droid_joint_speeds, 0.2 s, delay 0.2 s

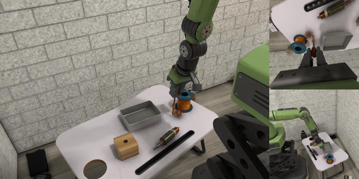R joints -5 90 0 83 0 -13 -1, 483 44 402, 34 4 -94, -11 99 0, 19. Torso joints 21. Camera -114 444 900, 78 -30 -56, -40 -91 -7

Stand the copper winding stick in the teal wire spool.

[-0.02, -0.63, -0.01, 0.49, 0.04, 0.15, 0.01, 1.00, 0.000]
